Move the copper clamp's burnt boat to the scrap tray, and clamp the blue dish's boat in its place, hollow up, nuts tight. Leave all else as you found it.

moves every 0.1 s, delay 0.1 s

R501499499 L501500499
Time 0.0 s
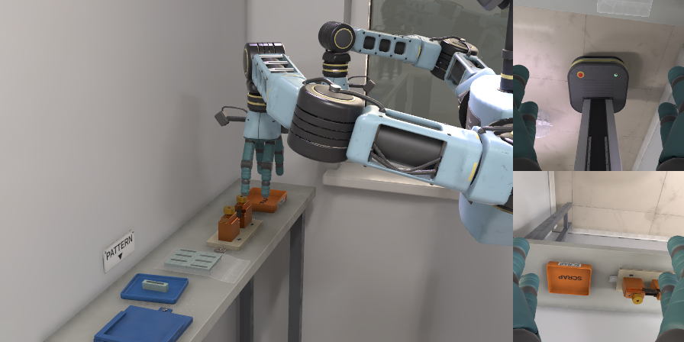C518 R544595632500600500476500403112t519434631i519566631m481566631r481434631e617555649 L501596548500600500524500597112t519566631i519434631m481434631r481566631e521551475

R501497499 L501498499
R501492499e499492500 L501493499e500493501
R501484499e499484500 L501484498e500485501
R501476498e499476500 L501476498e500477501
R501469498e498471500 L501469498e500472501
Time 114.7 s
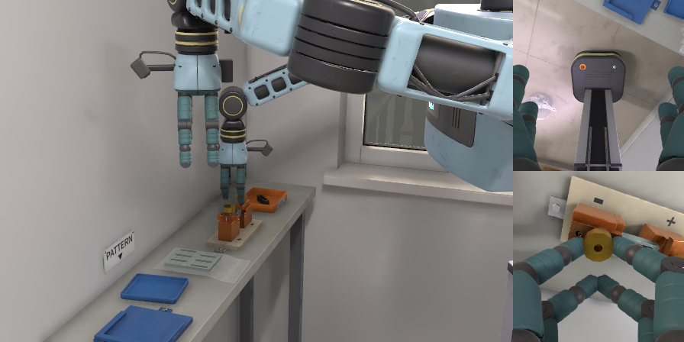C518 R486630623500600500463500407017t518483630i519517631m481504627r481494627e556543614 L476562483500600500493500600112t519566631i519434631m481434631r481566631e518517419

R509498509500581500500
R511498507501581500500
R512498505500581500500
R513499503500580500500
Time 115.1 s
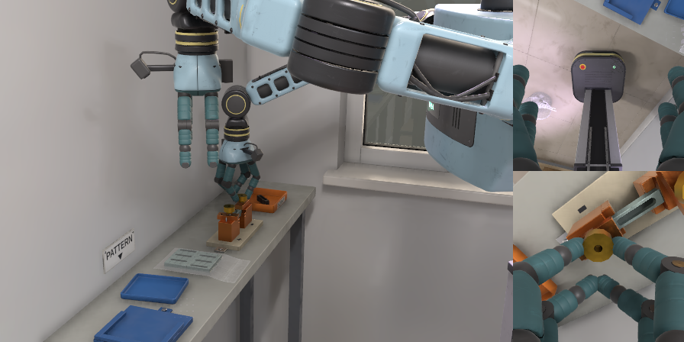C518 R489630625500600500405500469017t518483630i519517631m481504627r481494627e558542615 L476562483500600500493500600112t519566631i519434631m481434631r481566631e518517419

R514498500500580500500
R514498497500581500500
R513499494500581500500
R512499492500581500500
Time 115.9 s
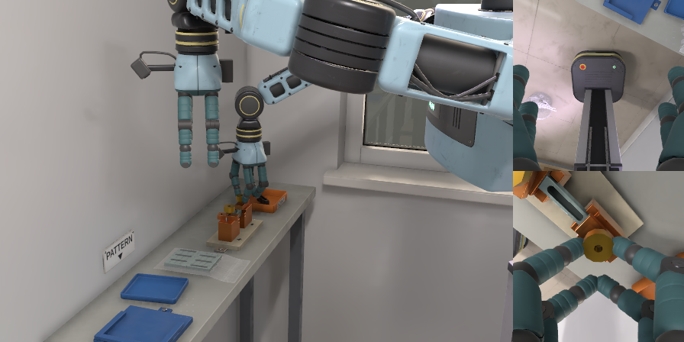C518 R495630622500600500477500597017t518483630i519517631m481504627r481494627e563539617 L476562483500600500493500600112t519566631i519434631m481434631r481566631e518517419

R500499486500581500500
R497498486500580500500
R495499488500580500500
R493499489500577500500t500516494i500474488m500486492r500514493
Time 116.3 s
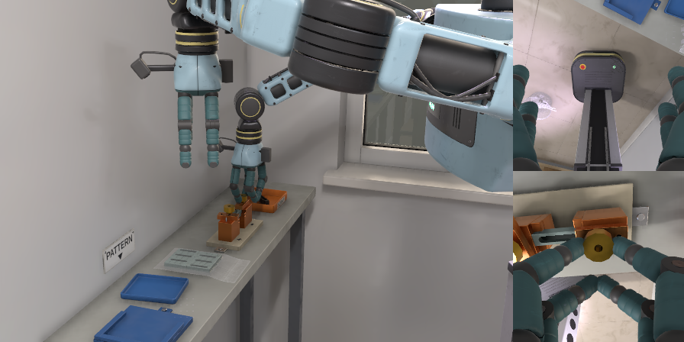C518 R494630618500600500560500580017t518483630i519517631m481504627r481494627e562539616 L476562483500600500493500600112t519566631i519434631m481434631r481566631e518517419

R494498492500561500500t500505498i500491497m500495498r500505498
R496498495500538500500t500499500i500501500m500501500r500499500
R502499499500497501500t500497500i500503500m500503500r500497500
R506499503500461501500t500495500i500505500m500505500r500495500
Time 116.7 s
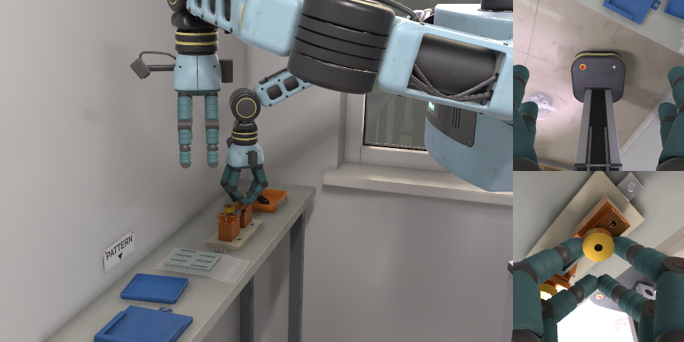C518 R492630616500600500589500546023t518481631i519520631m481507627r481491627e561540616 L476562483500600500493500600112t519566631i519434631m481434631r481566631e518517419

R509499506500435500500t500493500i500506500m500513502r500489502
R509499509500424500500t500496500m500514503r500488503
R507499511500420500500i500502500m500512503r500490503
R504499512500418500500m500508502r500493502
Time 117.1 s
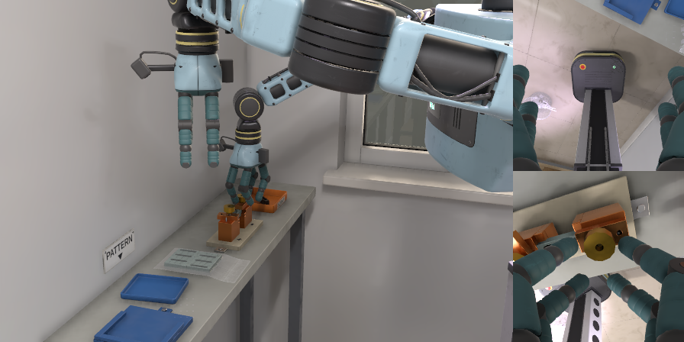C518 R495630619500600500529500596033t518476631i519525631m481520630r481479630e562539616 L476562483500600500493500600112t519566631i519434631m481434631r481566631e518517419

R502499513500418500500i500499500
R499499512500418500500
R496499511500418500500
R493499509500418500500r500499500e491504498
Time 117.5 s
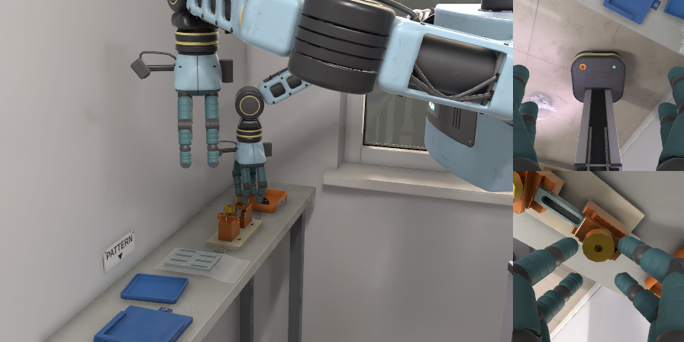C518 R494630624500600500443500582032t518476631i519524631m481523631r481477631e562539616 L476562483500600500493500600112t519566631i519434631m481434631r481566631e518517419

R491499507500418500500
R490498505500418500500
R489498503500418500500
R488499500500418500500
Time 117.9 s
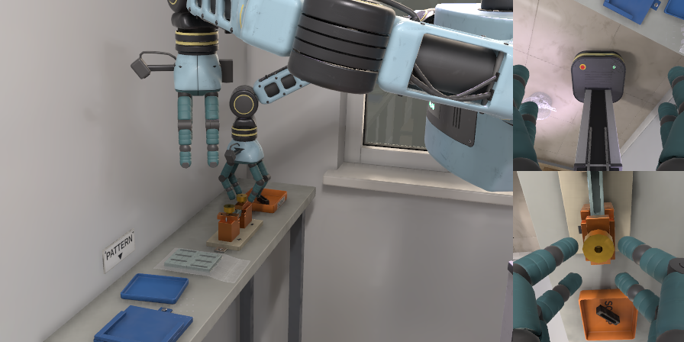C518 R491630625501600500402501518032t518476631i519524631m481523631r481476631e559541616 L476562483500600500493500600112t519566631i519434631m481434631r481566631e518517419

R488499497500418501500
R489499494500418501500
R491499492500418501500
R493499489500418500500
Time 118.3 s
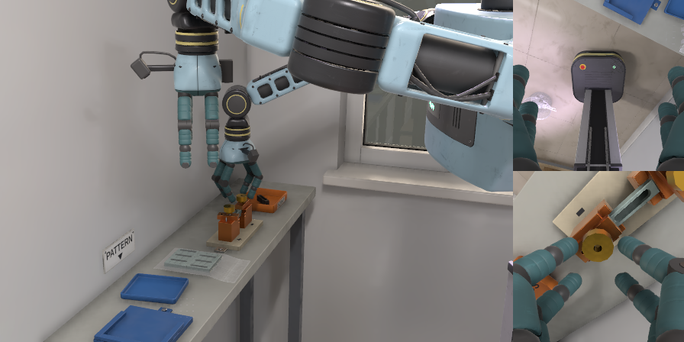C518 R487630624500600499424500435032t518476631i519524631m481523631r481476631e557543614 L476562483500600500493500600112t519566631i519434631m481434631r481566631e518517419

R495499487501418500500
R498499486501418500500
R500499486500418500500e498499499
R504499486500418500500e500495501
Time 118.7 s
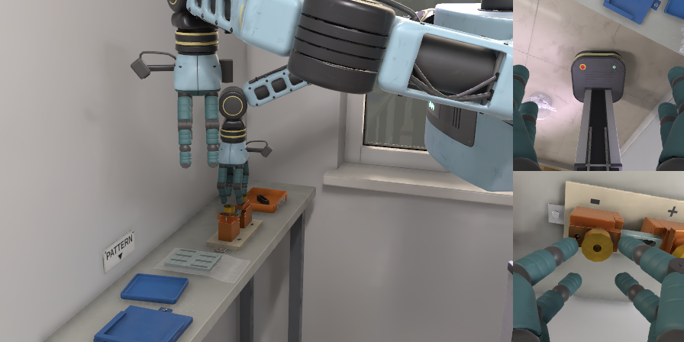C518 R486630620500600500515500401032t518476631i519524631m481523631r481476631e556544614 L476562483500600500493500600112t519566631i519434631m481434631r481566631e518517419

R506499487500418500500
R509499489500419500500t500505500i500495500m500496500r500505500
R511499491500419500500t500510500
R512499493500423500500t500504500i500495500m500496500
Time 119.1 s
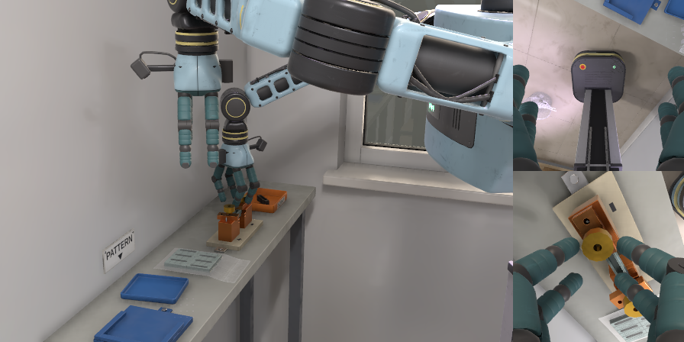C518 R488630617500600500586500449023t518481631i519520631m481520631r481480631e557542615 L476562483500600500493500600112t519566631i519434631m481434631r481566631e518517419

R510499496500443500500t500499500i500495500m500496500r500505500
R506498497500467500500i500494500m500496500r500505500
R503498498i500499500m500496500
Rt500505499i500493497m500495498r500505498
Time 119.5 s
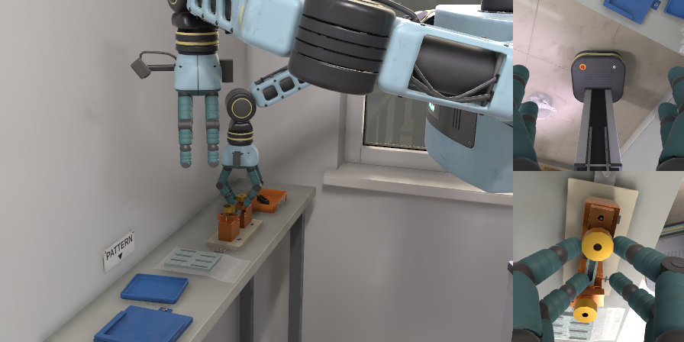C518 R490630616500600500599500486023t518479631i519518632m481516631r481485631e559541615 L476562483500600500493500600112t519566631i519434631m481434631r481566631e518517419

Rt500513496i500481492m500484493r500516493
Rt500516494i500476489m500481491r500519490
R499499500500513500500t500515494i500475488m500483492r500517492
R496499501500536500500t500516494i500472486m500486493r500513493
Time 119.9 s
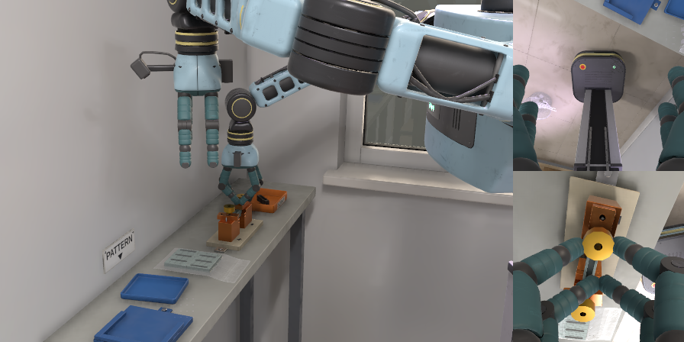C518 R489630616500600500598500481018t518482630i519517631m481506626r481495626e559541615 L476562483500600500493500600112t519566631i519434631m481434631r481566631e518517419

R492499503500559500500t500518492i500469483m500484491r500516491
R491499506500573500500i500469483m500483490r500517490
R492499508500578500500t501519492
R494499510500580500500
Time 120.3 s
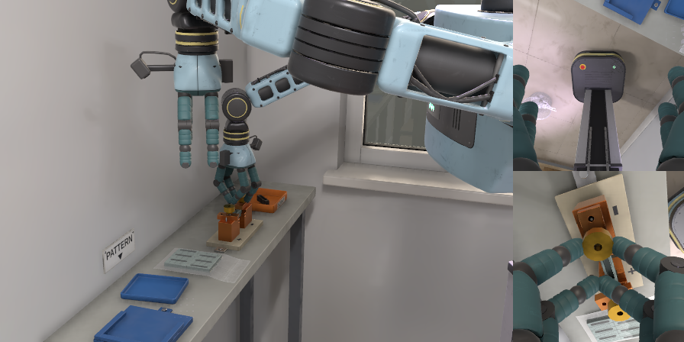C518 R487630618500600500566500425018t518483630i519517631m481506626r481495626e556543615 L476562483500600500493500600112t519566631i519434631m481434631r481566631e518517419

R497499511501580500500
R500499512501580500500
R502499512501580500500
R505499511500581500500
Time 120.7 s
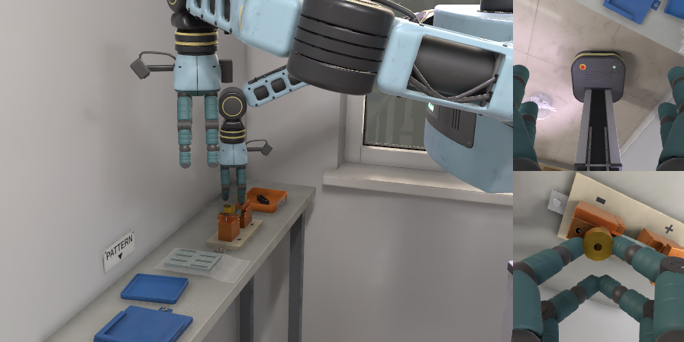C518 R485630622500600500485500401018t519483630i519517631m481506626r481495626e555544614 L476562483500600500493500600112t519566631i519434631m481434631r481566631e518517419

R508499510500581500500
R511499508500581500500
R512498506501580500500
R514498503501580500500
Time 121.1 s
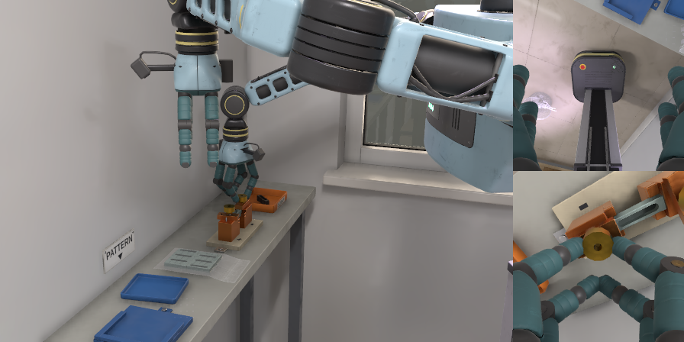C518 R488630625500600500414500449018t519483630i519517631m481506626r481495626e557543615 L476562483500600500493500600112t519566631i519434631m481434631r481566631e518517419

R515499501500580500500
R515499498500580500500
R514499495500580500500
R513499492500581500500
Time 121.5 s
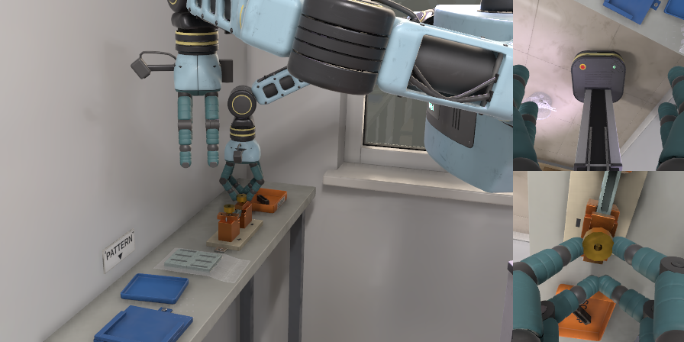C518 R492630625500600500410500544018t519483630i519517631m481506626r481495626e560541616 L476562483500600500493500600112t519566631i519434631m481434631r481566631e518517419

R511499489500581500500
R509499487500581500500
R507499486500580500500
R504499485500580500500
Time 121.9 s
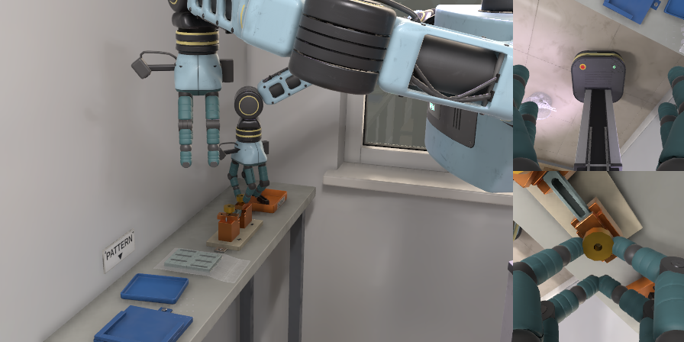C518 R495630622501600500476500597018t519483630i519517631m481506626r481495626e562539616 L476562483500600500493500600112t519566631i519434631m481434631r481566631e518517419

R501499485500580501500
R498499486500581501500
R495499487500581501500
R492499488499581500500e492502499
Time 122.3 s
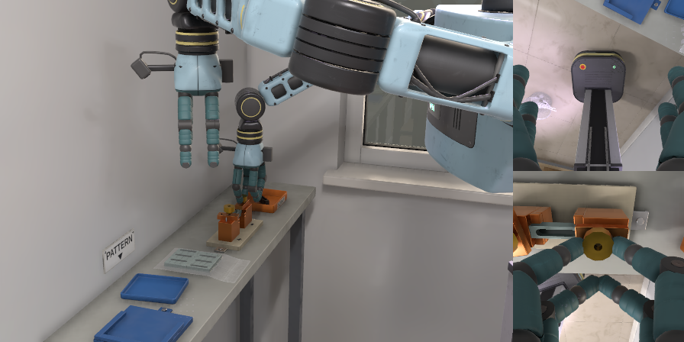C518 R494631618500600500560500580018t519483630i519517631m481506626r481495626e562539616 L476562483500600500493500600112t519566631i519434631m481434631r481566631e518517419

R492499491499570500500t500510497i500483494m500492496r500509496
R493498494500551500500t500501500i500501500m500499500r500499500
R498499498500517500500t500498500i500502500m500502500r500498500
R504499501500478500500t500496500i500503500m500504500r500496500
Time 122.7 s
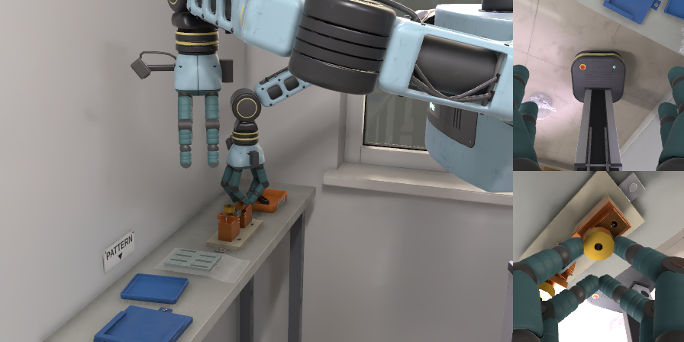C518 R492630616500600500591500541022t518482630i519520632m481507627r481493627e560540616 L476562483500600500493500600112t519566631i519434631m481434631r481566631e518517419

R508499505500446500500t500493500i500505499m500510501r500490501
R510499507500428500500m500512503r500488503
R508498510500421500500t500498500m500512503r500488503
R506499511500419500500t500500501i500501500r500492503
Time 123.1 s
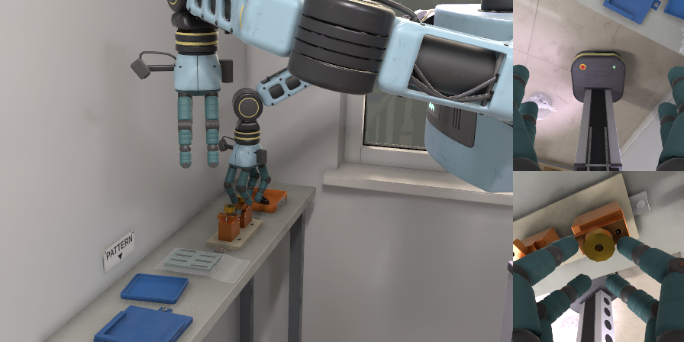C518 R495630619501600500538500592032t518476630i519524631m481519630r481481630e562539616 L476562483500600500493500600112t519566631i519434631m481434631r481566631e518517419

R503499512500418501500m500506502r500495502
R500499512500418501500r500497501
R497499512500418500500r500498500
R495499511500418500500
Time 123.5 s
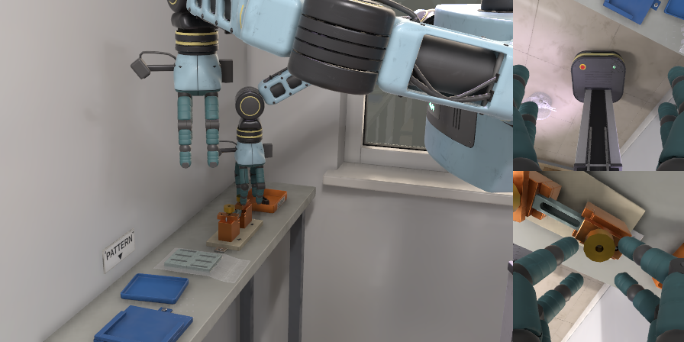C518 R494630623500600500452500588032t518476631i519524631m481523631r481477631e562539616 L476562483500600500493500600112t519566631i519434631m481434631r481566631e518517419

R492499508500418500500r500499500
R490499506500418500500
R489499504500418500500
R488499501500418500500
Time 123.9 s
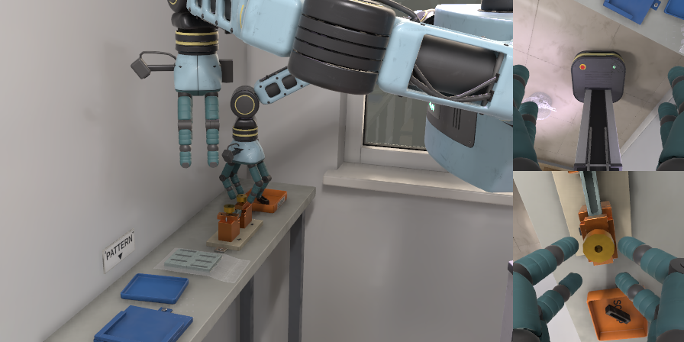C518 R491630625501600500404501528032t518476631i519524631m481524631r481476631e560541616 L476562483500600500493500600112t519566631i519434631m481434631r481566631e518517419

R488499498500418501500
R489499495500418501500
R490499493500418501500
R492499490501418500500e491503497
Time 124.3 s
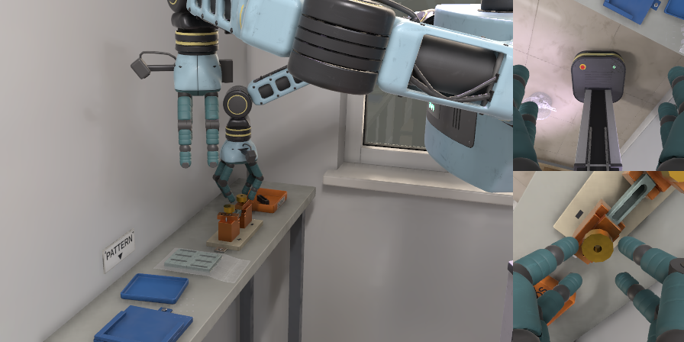C518 R488630625500600500418500443032t518476631i519524631m481524631r481476631e557543615 L476562483500600500493500600112t519566631i519434631m481434631r481566631e518517419

R494499488501418500500e492501497
R496499487501418500500
R499498486500418500500
R502499486500418500500
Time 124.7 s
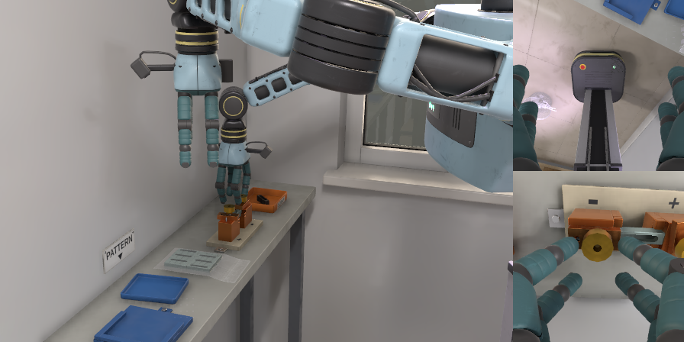C518 R485630621500600500493500400032t518476631i519524631m481524631r481476631e555543614 L476562483500600500493500600112t519566631i519434631m481434631r481566631e518517419

R505499487500418500500
R508499488500418500500
R510499490500418500500t500506500i500490500m500495500r500505500
R512499492500418500500
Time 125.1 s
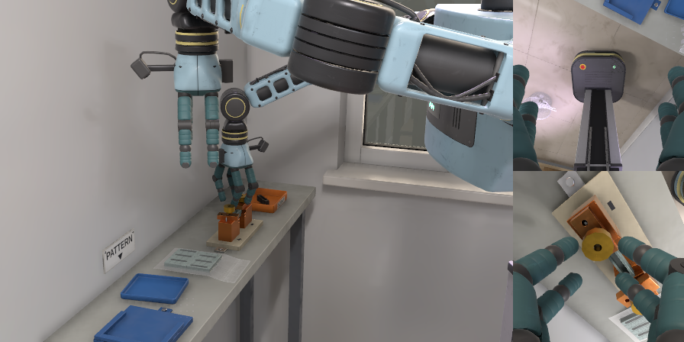C518 R487630617500600500574500433029t518477631i519522631m481523631r481477631e557542615 L476562483500600500493500600112t519566631i519434631m481434631r481566631e518517419

R511499494500432500500t500506500i500495500m500495500r500505500
R508499497500456500500t500506500i500501500m500495500r500505500
Rt500501500m500495500r500505500
R503499498500492500500t500505498i500491497m500494498r500505498
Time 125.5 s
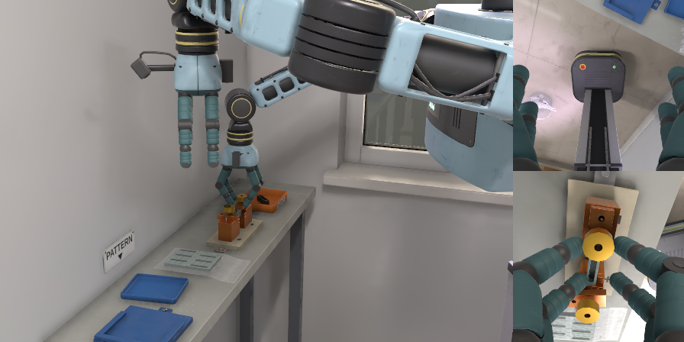C518 R489630616500600500599500486022t519482632i519520632m481517631r481484631e559541615 L476562483500600500493500600112t519566631i519434631m481434631r481566631e518517419

R502499498t500513495i500478492m500484493r500516493
Rt500520490i500468484m500475486r500525486
Rt500522490i500468483m500476487r500523487
Rt500523490i500467483r500518490
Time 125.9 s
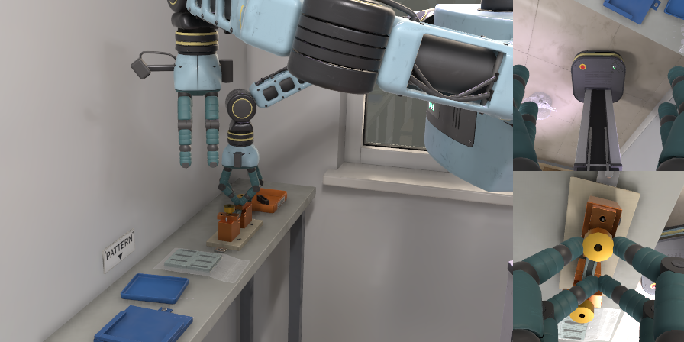C518 R490631616500600500599500488018t519483631i519517631m481505626r481495626e559541615 L476562483500600500493500600112t519566631i519434631m481434631r481566631e518517419

Rt500522490
R499498499500513500500i500467482
R495498501500537500500
R492498503500559500500
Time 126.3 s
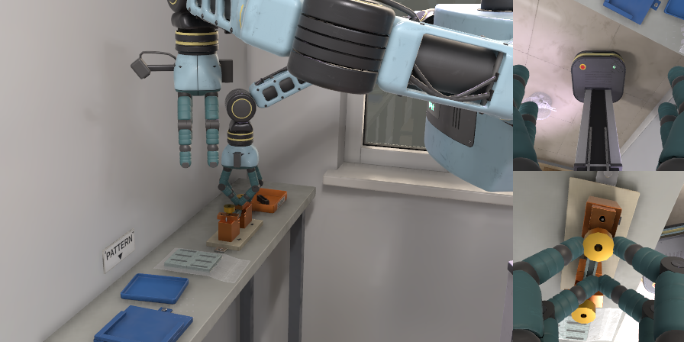C518 R489631616500600500597500476018t519483631i519517631m481505627r481495627e558542615 L476562483500600500493500600112t519566631i519434631m481434631r481566631e518517419

R491499505500573500500
R492499507500579500500
R494499509500580500500
R496498511501581500500e493502497
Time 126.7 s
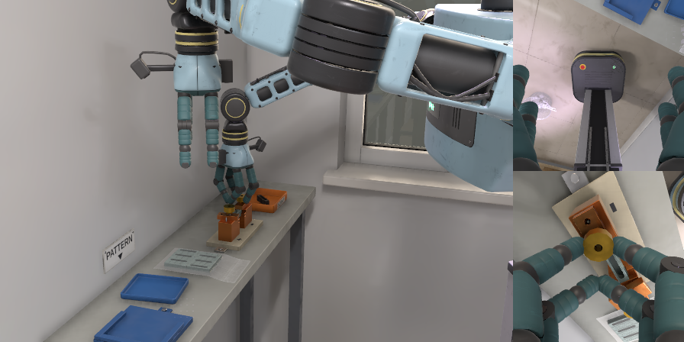C518 R486631619500600499539499408018t519483631i519517631m481505627r481495627e556544614 L476562483500600500493500600112t519566631i519434631m481434631r481566631e518517419

R499498511501581500500e495500498
R502498512501581500500e497500499
R505498511501581500500e500499500
R507499510500581500500
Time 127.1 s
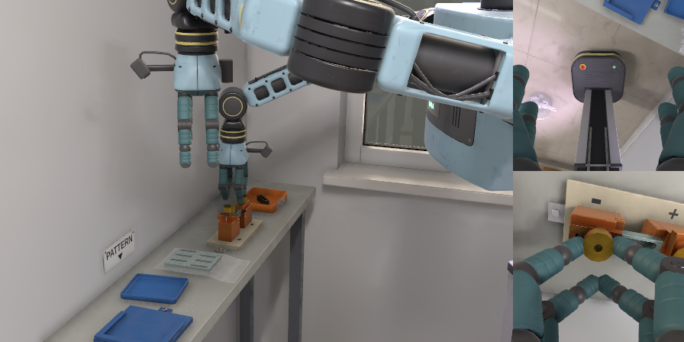C518 R486631623500600500464500407018t519483631i519517631m481505627r481495627e555543614 L476562483500600500493500600112t519566631i519434631m481434631r481566631e518517419

R510499508500581500500
R512499506500581500500
R513498504501581500500
R514498501501580500500
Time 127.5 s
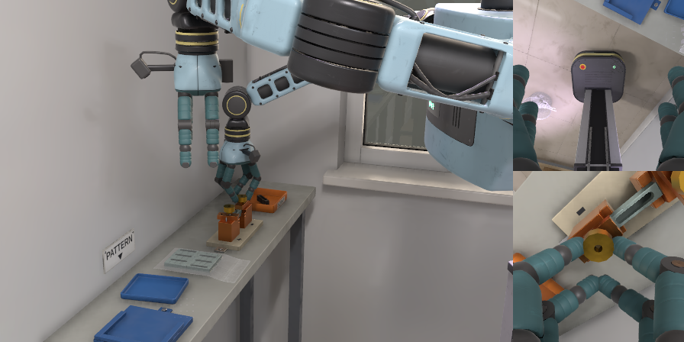C518 R489631626500600500402500480018t518483631i519517631m481505627r481495627e558542615 L476562483500600500493500600112t519566631i519434631m481434631r481566631e518517419

R514498499500580500500
R514499496500581500500
R513499493500581500500
R511499490500581500500
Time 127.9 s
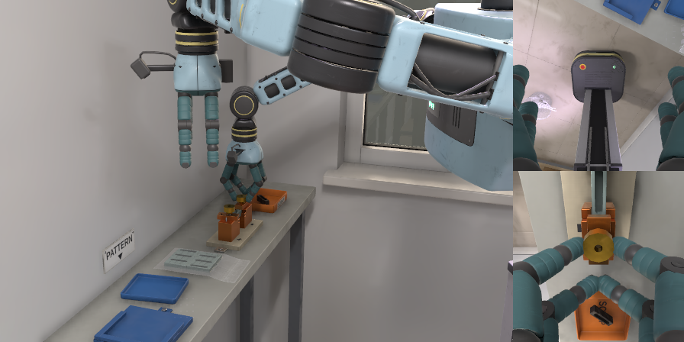C518 R493631625500600500415500553018t518483631i519517631m481505627r481495627e561540616 L476562483500600500493500600112t519566631i519434631m481434631r481566631e518517419

R509499488500581500500
R507499487500581500500
R504498486500581500500
R501499486500581500500
